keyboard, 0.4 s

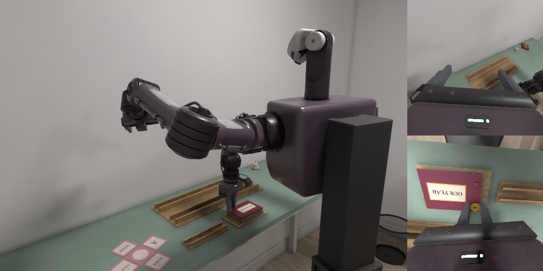R 99 600 1093, 0 100 0, -67 1 -75, 22. L -219 228 1029, -1 56 83, 99 -8 7, 110. Base. Camera 648, -1 25 97, 100 3 0

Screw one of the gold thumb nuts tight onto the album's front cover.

R> r1 s1 z15
